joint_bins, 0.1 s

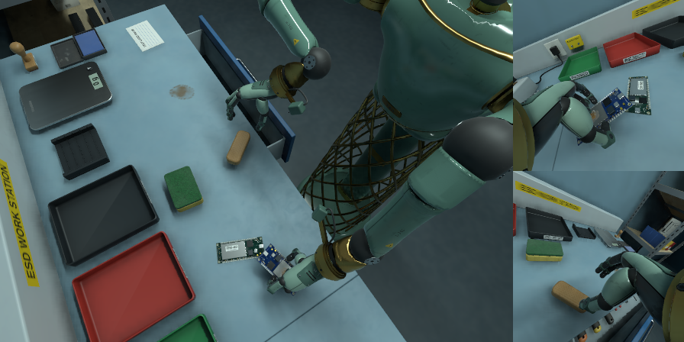R joints 95 38 75 128 -133 -104 147, 415 -153 117, 30 9 -95, 61 -79 11, 55, tips 12 6 105, 17 73 106, 4 73 105. L joints 114 -3 -7 92 -33 26 65, 511 151 32, 12 -40 -91, -95 -30 1, 25, tips 14 -13 91, 14 -65 92, 5 -37 55. Torso joints 728. Camera 602 178 645, -24 -36 -90, -85 52 2

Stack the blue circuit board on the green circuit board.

128 128 128 128 128 128 128 174 128 128 128 128 128 128 128 128 128 125 108 122 121 159 117 134 32 128 128 128 128 128 128 128 127 127 128
